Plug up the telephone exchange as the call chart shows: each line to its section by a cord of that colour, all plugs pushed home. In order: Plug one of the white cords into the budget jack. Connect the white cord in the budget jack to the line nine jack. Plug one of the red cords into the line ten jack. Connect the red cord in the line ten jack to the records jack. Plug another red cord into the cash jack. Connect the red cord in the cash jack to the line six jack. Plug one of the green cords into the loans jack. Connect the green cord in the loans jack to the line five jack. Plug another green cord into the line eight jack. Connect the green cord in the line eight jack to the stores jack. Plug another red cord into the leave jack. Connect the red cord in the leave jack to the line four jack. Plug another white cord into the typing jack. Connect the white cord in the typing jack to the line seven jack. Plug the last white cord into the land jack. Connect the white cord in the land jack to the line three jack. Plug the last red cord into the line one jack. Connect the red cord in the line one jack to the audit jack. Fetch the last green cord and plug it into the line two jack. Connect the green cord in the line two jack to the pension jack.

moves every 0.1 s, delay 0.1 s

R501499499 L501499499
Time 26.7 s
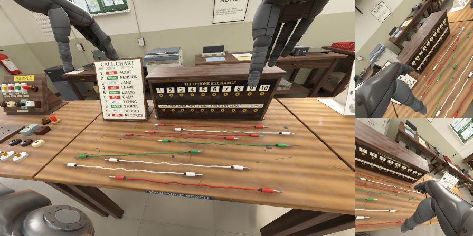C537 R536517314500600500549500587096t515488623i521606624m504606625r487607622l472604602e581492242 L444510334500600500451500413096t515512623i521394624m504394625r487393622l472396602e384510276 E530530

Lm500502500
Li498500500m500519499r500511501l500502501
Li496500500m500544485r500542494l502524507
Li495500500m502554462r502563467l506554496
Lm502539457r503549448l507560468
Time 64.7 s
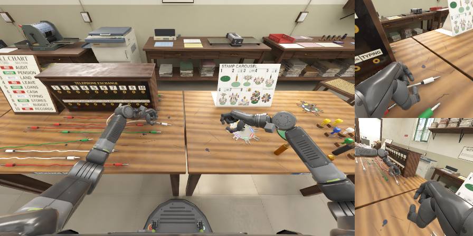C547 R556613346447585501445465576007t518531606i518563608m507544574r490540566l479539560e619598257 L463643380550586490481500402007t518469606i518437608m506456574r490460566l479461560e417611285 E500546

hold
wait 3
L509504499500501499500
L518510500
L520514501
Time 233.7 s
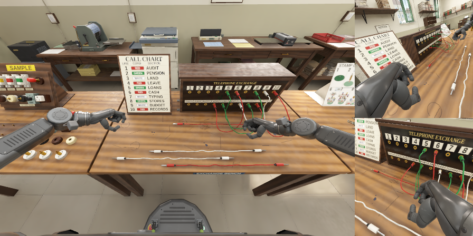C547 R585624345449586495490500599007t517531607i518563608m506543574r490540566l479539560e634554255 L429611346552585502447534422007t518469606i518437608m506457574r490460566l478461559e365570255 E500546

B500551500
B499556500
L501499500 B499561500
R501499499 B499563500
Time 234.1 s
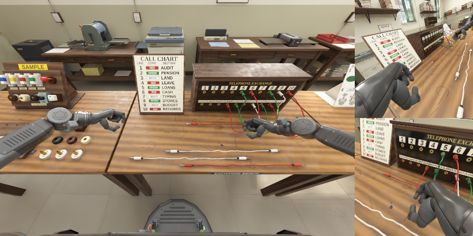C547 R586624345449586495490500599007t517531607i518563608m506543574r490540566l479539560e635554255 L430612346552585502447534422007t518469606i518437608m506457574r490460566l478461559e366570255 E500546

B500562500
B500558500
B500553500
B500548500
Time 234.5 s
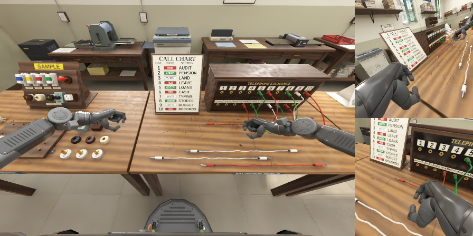C547 R586624345449586495490500599007t517531607i518563608m506543574r490540566l479539560e637554255 L430612346552585502447534422007t518469606i518437608m506457574r490460566l478461559e368570255 E500546

B500539499
B499529500
B499518500
B500507500
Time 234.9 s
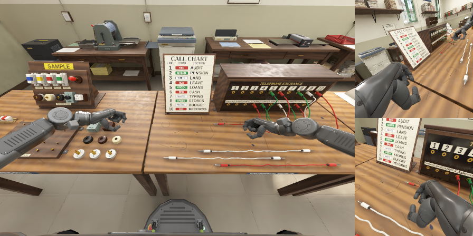C547 R587623345450586495490500599007t517531607i518563608m506543574r490540566l479539560e638554255 L431612346553585502447534422007t518469606i518437608m506457574r490460566l478461559e369570256 E500546

hold
hold
hold
hold
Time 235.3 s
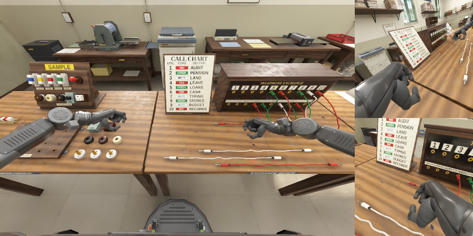C547 R586624345449586495490500599007t517531607i518563608m506543574r490540566l479539560e635554255 L430612346552585502447534422007t518469606i518437608m506457574r490460566l478461559e366570255 E500546

hold
hold
hold
hold
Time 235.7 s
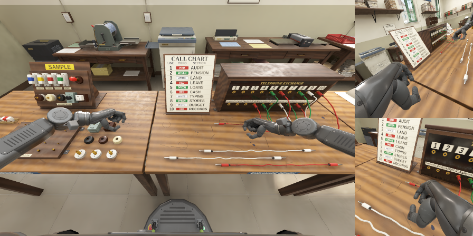C547 R586624345449586495490500599007t517531607i518563608m506543574r490540566l479539560e636554255 L430612346552585502447534422007t518469606i518437608m506457574r490460566l478461559e367570255 E500546

R500504508
R499509518500501500500
R498516530500502500500
R497520539500503500500
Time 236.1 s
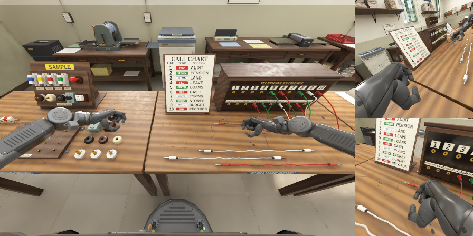C547 R586627352449586495491500600007t517531607i518563608m506543574r490540566l479539560e634556262 L430612346552585502447534422007t518469606i518437608m506457574r490460566l478461559e367570256 E500546

R497524546500503500500
R497526549500503500500
R498524545500503499500
R498520538501503499500e477517533
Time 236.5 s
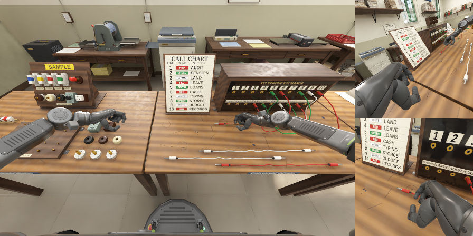C547 R584638371449586496495501600007t517531607i518563608m506543574r490540566l479539560e625565279 L430612346552585502447534422007t518469606i518437608m506457574r490460566l478461559e367570255 E500546

R499514527
R500509518501502500500
R500504508
R500500502
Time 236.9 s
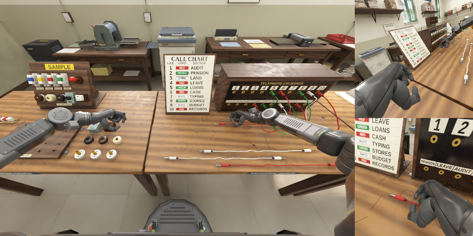C547 R584643379449586498497500600007t517531607i518563608m506543574r490540566l479539560e619570286 L430612346552585502447534422007t518469606i518437608m506457574r490460566l478461559e367570255 E500546

hold
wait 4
R501498499
hold
hold
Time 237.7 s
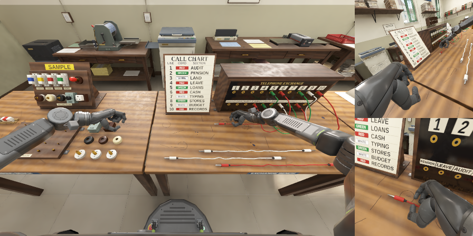C547 R584642380449586499497500600007t517531607i518563608m506543574r490540566l479539560e619570286 L430612346552585502447534422007t518469606i518437608m506457574r490460566l478461559e367570255 E500546

hold
R491505502500500499500
R483512505
R481515506
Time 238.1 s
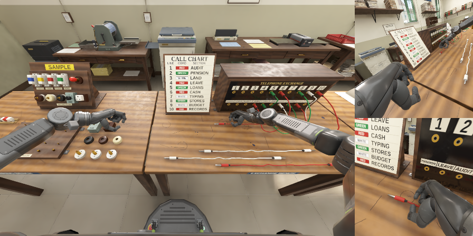C547 R581645381450586499497500600007t517531607i518563608m506543574r490540566l479539560e617571288 L430612346552585502447534422007t518469606i518437608m506457574r490460566l478461559e367570255 E500546

R486516504
R493515502
R498513499
R500507499500500500500
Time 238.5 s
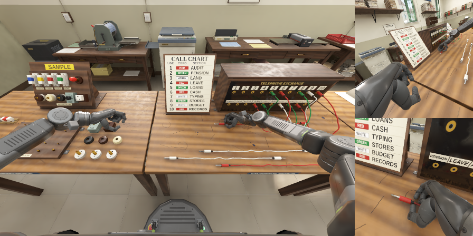C547 R577651382450586499497500600007t517531607i518563608m506543574r490540566l479539560e614575290 L430612346552585502447534422007t518469606i518437608m506457574r490460566l478461559e367570255 E500546

R500502499
hold
Rt500502500i500497500
Rt500505500i501495500
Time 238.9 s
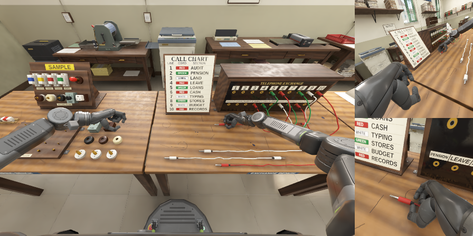C547 R577651382450586499497500600006t518531606i518562608m506543574r490540566l479539560e614576290 L430612346552585502447534422007t518469606i518437608m506457574r490460566l478461559e367570255 E500546

hold
Ri501495500
Ri500495500
Rt499501500i500495500
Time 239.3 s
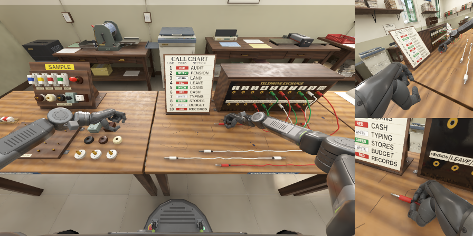C547 R577652382450586499497500600000t518536606i519556608m506543574r490540566l479539560e614576290 L430612346552585502447534422007t518469606i518437608m506457574r490460566l478461559e367570255 E500546

Rt499502500i500495500
Rt500501499i501497499l500500499
Rt500505497i501494497m500500497r500500497l500500498
Rt501509496i502491495l501500497
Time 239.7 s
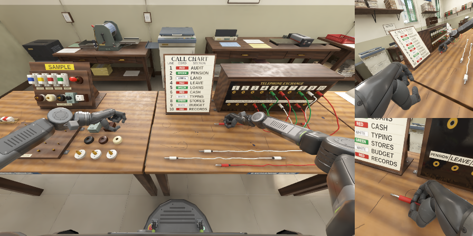C547 R577652382450586499497500600000t518536606i519554608m506543573r490540565l479539559e614576290 L430612346552585502447534422007t518469606i518437608m506457574r490460566l478461559e367570255 E500546

Rm500500497r500500497
R500498498t500508496m500500497r500500497l501501497
R500494499t500508496m500500497r500500497
R500487499t500507497i498493496m500500497r500500497l500500498
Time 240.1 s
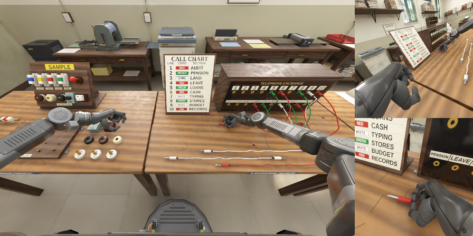C547 R577651382450586498497500600000t518537606i522553608m506543569r490540561l479540555e614575290 L430612346552585502447534422007t518469606i518437608m506457574r490460566l478461559e367570255 E500546

R500481499t500504498i497496498m500500497r500500497l500500498
R500476499m500500497l500500498e507482500
R500475499i501496498r500501498l500501498e507481500
R501482499t501504498m500501498
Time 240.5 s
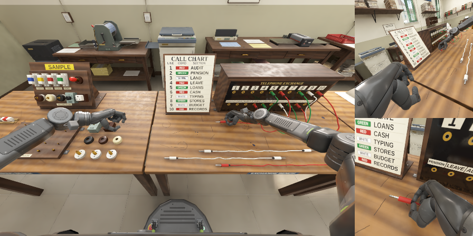C547 R577642382450586499497500600000t517536606i519553608m506543565r491540558l479540553e617568289 L430612346552585502447534422007t518469606i518437608m506457574r490460566l478461559e367570255 E500546

R500493499r499502499l500501499
hold
hold
Rt501505498i501495497
Rt501506497i501494496l500501500e500505498
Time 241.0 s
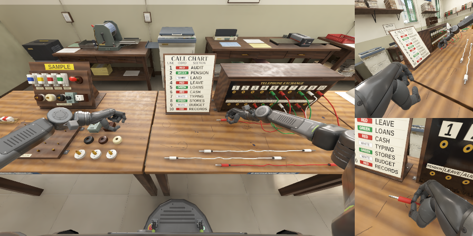C547 R577641382450586498497500600000t517536606i519553608m506544564r490542557l478541552e617567289 L430612346552585502447534422007t518469606i518437608m506457574r490460566l478461559e367570255 E500546

Rt501507497m500501499r500501499e501510495
Rl500501499e501513494
R500499499e500513495
Re499514496
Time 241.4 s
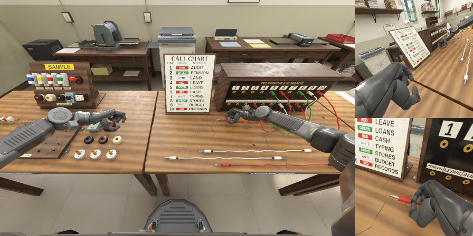C547 R577641382450586498497500600000t517537606i519553608m506545563r490543556l478542551e618572287 L430612346552585502447534422007t518469606i518437608m506457574r490460566l478461559e367570255 E500546

Re499514495
Re499514495
R496499499e498514495 L501499499
R485499499e497510498 L503499499
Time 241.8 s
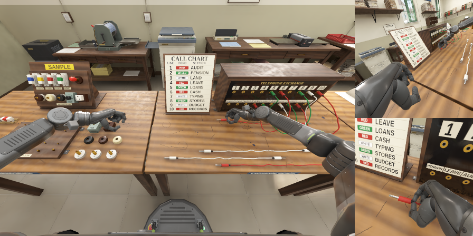C547 R577641382450586498497500600000t517537606i519553608m506545563r490543556l478542551e617577285 L430612346552585502447534422007t518469606i518437608m506457574r490460566l478461559e367570255 E500546

R472499499500501500500 L505499499
R456498499500503500500 L507499499
R446498499500503500500 L508498499
R441498498500503500500 L509499499
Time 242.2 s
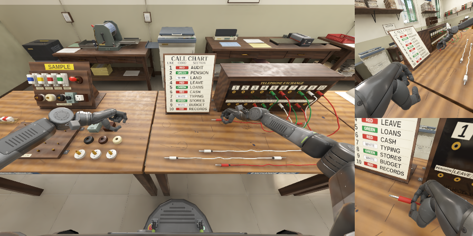C547 R563641381450587499500501600000t517537606i519553608m506545563r490543556l478542551e615577288 L432612346552585502447534422007t518469606i518437608m506457574r490460566l478461559e367571256 E500546

R440499498500503500500 L511499500
R441499498500504500500 L513499499
R441499498499504500500 L514498499
R442498499500504500500 L515498499
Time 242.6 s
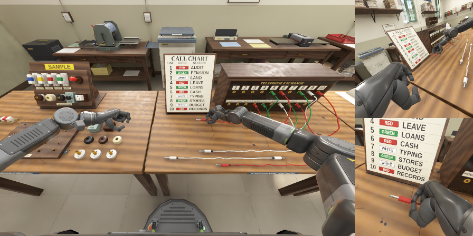C547 R538641380450587501504501600000t517537606i519553608m506545563r490543556l478542551e606581295 L437612346552585501447534422007t518469606i518437608m506457574r490460566l478461559e368572257 E500546

R442498499500504500500e468514518 L517498499
R441500498500503499500e464513519 L519499498
R442499498500503499500e461512518 L520499499
R441499498500504500500e457513516 L521499499
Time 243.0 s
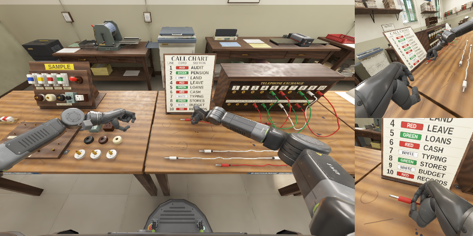C547 R514641380451587503509501600000t517537606i519553608m506545563r490543556l478542551e592587302 L444612346552585502447534422007t518469606i518437608m506457574r490460566l478461559e369573260 E500546

R446498496500505500500e459511513 L521498499
R459496488499507499500 L521498498
R480493478499511499500 L521499498
R508489467499516499500 L523498498
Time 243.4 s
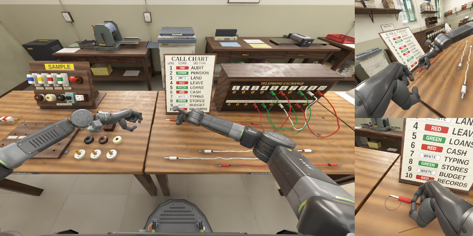C547 R494640377452588506517502598000t517537606i519553608m506545563r490543556l478542551e580591305 L453612346552585501447534422007t518469606i518437608m506457574r490460566l478461559e371574263 E500546

R532488460499519499500 L523498498
R543487458498520499500t501508496i501492496e532505482 L523498499
R546488461497521498500t502509496i502491495e530498485 L522498499
R549489470497522498500t502511495i502490494e527494488 L521499499
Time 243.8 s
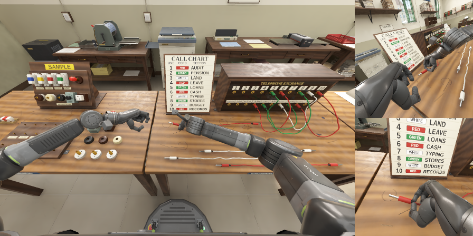C547 R506635362457588517543503590000t517537606i519553608m506545563r490543556l478542551e591594298 L461612346552585501447534422007t518469606i518437608m506457574r490460566l478461559e373576268 E500546

R553491479497523498500t502512494i502489493e526494487 L520499499
R557494489497523497500t502514493i503487492e524495487 L521500499
R559495497497523497500t502514492e521494488 L521498499
R560496502497523497500e520492489 L522498499
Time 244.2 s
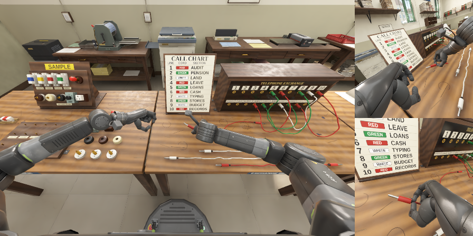C547 R529632355467590527570504571000t517537606i519553608m506545563r490543556l478542551e601591293 L470612346552585502447534422007t518469606i518437608m506457574r490460566l478461559e376578273 E500546

R559496504497523498500e518492489 L521499499
R558496505497523498500m500500499e516492490 L521499499
R558496504497523498500t502509495i502491494r500501499e515492491 L519499499
R558495504498523498500t501507497i501494497e514492492 L518499499
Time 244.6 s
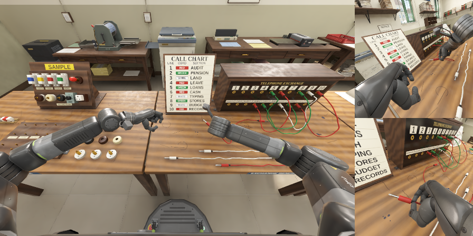C547 R553631358479592533590504544000t517537606i519552608m506545563r490543556l478542551e608588289 L478612346552585501447534422007t518469606i518437608m506457574r490460566l478461559e380581278 E500546

R558495505498523497500e512493493 L517499499
R558495505497523497500i501493496e509492495 L516498499
R557496507497523498500e507492497 L515498499
R553497512498521498500 L513499499
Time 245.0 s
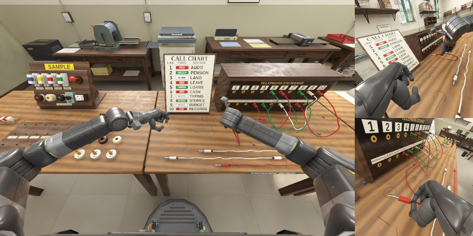C547 R578629360494594534599502512000t517537607i519553608m506545562r490543556l478542551e612585286 L485611346552585502447534422007t518469606i518437608m506457574r490460566l478461559e384583281 E500546

R548499520499518498500 L511499499
R537502529499512498500 L509499499
R525505536499506499500t502509496i502492495 L508499499
R516506542t502510495i502490494 L506499499e503500504
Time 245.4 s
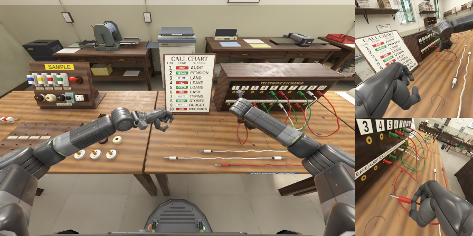C547 R596630370503595532599501490000t517537607i519553608m506545562r490543556l478542551e608584291 L490611346552585502447534422007t518469606i518437608m506457574r490460566l478461559e386585283 E500546

R510506541501501499500t502512494i502489493 L505499499
R506505533501500499500t502513493i501488492 L504499499
R503503522t502514492i502487491 L503499498
R502500510
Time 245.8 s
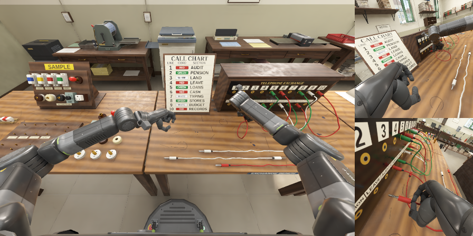C547 R601633385504595531599500488000t517537607i519553608m506545562r490543556l478542551e599583299 L492611346552585502447534422007t518469606i518437608m506457574r490460566l478461559e388585284 E500546

R500499502
Rt502510495i502491494
Rt501507496i501493496
hold
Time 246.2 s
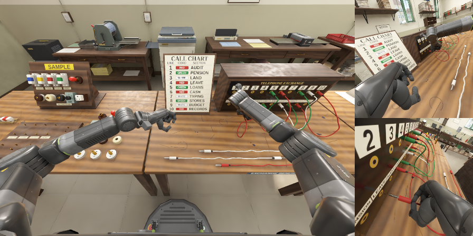C547 R601633387504595532599500488000t517537607i519553608m506545562r490543556l478542551e598583300 L492611346552585502447534422007t518469606i518437608m506457574r490460566l478461559e388585284 E500546

hold
L500499499
R498499499
hold
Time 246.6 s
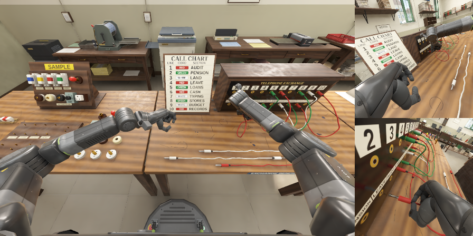C547 R601633387504595532599500489000t517537607i519553608m506545562r490543556l478542551e598583299 L492611346552585502447534422007t518469606i518437608m506457574r490460566l478461559e388585284 E500546

L500499498
hold
hold
R500498505504498500500
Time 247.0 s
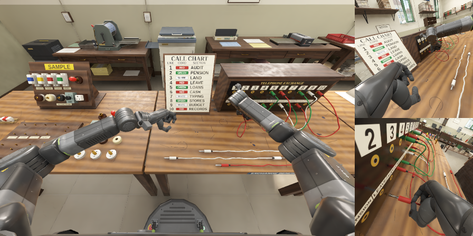C547 R601633387504595532599500489000t517537607i519553608m506545562r490543556l478542551e598583299 L492611346552585502447534422007t518469606i518437608m506457574r490460566l478461559e388586284 E500546

R501498509506497499500
R501498507505498499500
hold
hold
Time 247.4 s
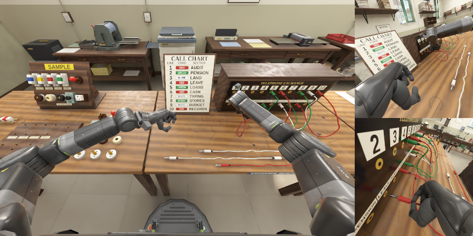C547 R601633390503593538600500491000t517537607i519553608m506545562r490543556l478542551e598583299 L492611346552585502447534422007t518469606i518437608m506457574r490460566l478461559e388586284 E500546

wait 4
R500498499
hold
hold
hold
R500498503
R500498506
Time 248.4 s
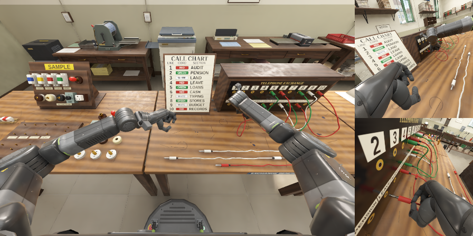C547 R601633390503593538600500491000t517537607i519553608m506545562r490543556l478542551e598583299 L492611346552585502447534422007t518469606i518437608m506457574r490460566l478461559e388586284 E500546

R499498508
R499499507
R499499504
hold
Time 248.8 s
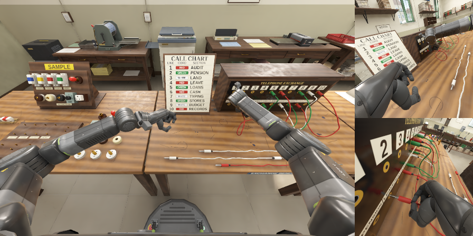C547 R601633393503593538600500491000t517537607i519553608m506545562r490543556l478542551e595583302 L492611346552585502447534422007t518469606i518437608m506457574r490460566l478461559e388586284 E500546

hold
R500498502502500500500
R500498505504500500500
R499498507505500500500
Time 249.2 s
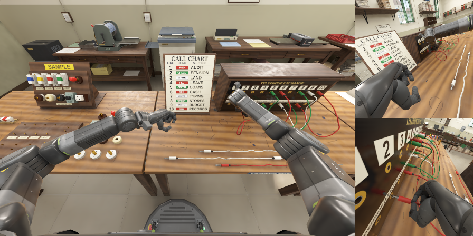C547 R601633394503592539600500491000t517537607i519553608m506545562r490543556l478542551e595583302 L492611346552585502447534422007t518469606i518437608m506457574r490460566l478461559e388586284 E500546

R498498507504500500500
R498498509t502509496i502492495
R498498511t502510495i502490494
R498497511t503511494i502489493
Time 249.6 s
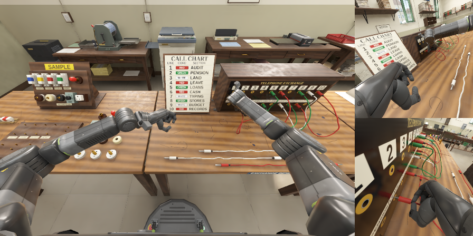C547 R601633398504590543600500491000t516537607i521553609m506545562r490543556l478542551e593583304 L492611346552585502447534422007t518469606i518437608m506457574r490460566l478461559e388586285 E500546

R497497512t503513493i501488492 L500499500
R498497512t503514492i502487491
R498497510i503486491
R498497508t504514492
